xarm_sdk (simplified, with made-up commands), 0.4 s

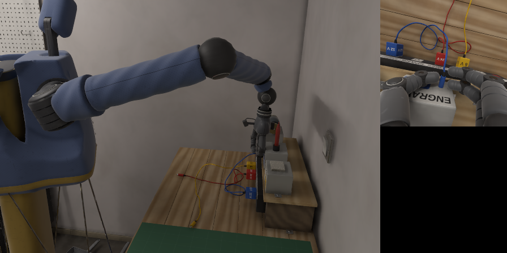R 865 -144 150, -6 2 -100, 25 97 0, 15, tips 0 -20 159, 15 18 159, -15 18 159. Base. Camera 276 -1397 764, 21 92 -34, 98 -22 1
arm.set_servo_cartesian([865.0, -144.1, 150.0, 179.7, -3.9, 165.7])
arm.set_gripper_position(86)
arm.move_thumb(0.0, -19.8, 158.9)
arm.move_index(15.2, 18.0, 159.5)
arm.move_middle(-15.2, 18.3, 159.1)
base.move(0.0, 0.0, 0.0)

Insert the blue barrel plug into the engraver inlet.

arm.set_servo_cartesian([863.9, -144.4, 151.2, 179.7, -4.1, 165.9])
arm.set_gripper_position(163)
arm.move_thumb(0.0, -28.3, 158.6)
arm.move_index(15.2, 22.7, 160.0)
arm.move_middle(-15.2, 22.2, 159.8)
base.move(-0.1, 0.0, 0.0)
